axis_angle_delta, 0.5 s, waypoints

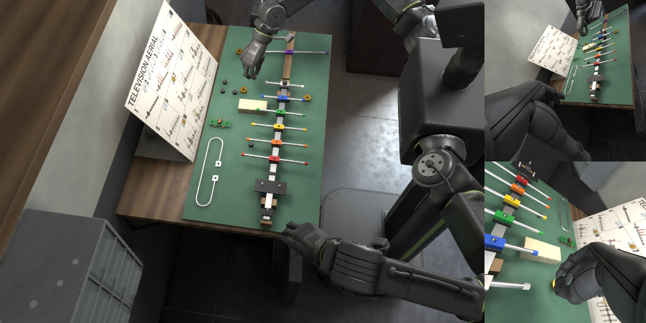R 547 -214 91, 1 0 -100, 50 86 0, 8, tips 13 28 104, 20 48 105, 5 50 105, -8 34 48, -18 35 44. L 344 418 302, 0 0 -100, -70 72 0, 81, tips 13 10 103, 18 -89 104, 3 -90 105, -11 -90 102, -24 -88 86. Base. Camera 420 700 1122, 10 -49 -87, -99 -16 -2

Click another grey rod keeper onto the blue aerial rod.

right position: -8.8 4.8 -0.2; rotation: 0.48 0.80 0.35 0.7; gripper: 0.0; thumb: 0.1 1.1 -0.3; index: -0.1 -0.5 -0.2; middle: 0.0 -0.6 -0.2; ring: 0.0 0.0 0.0; little: 0.0 0.0 0.0
left position: 0.0 0.0 0.0; rotation: 0.64 -0.76 0.07 0.1
base: 0.0 0.0 0.0
